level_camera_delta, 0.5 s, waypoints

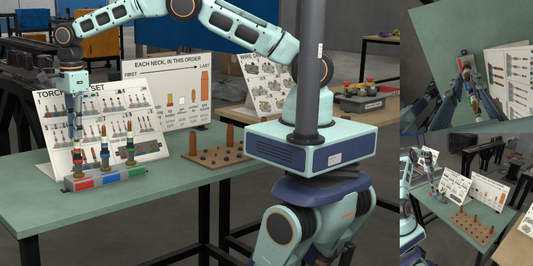R -364 407 1435, -1 100 0, -64 -1 77, 20. Base. Camera 586, 0 28 96, 100 0 0

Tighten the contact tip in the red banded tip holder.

R501500502500384499500 B500500500
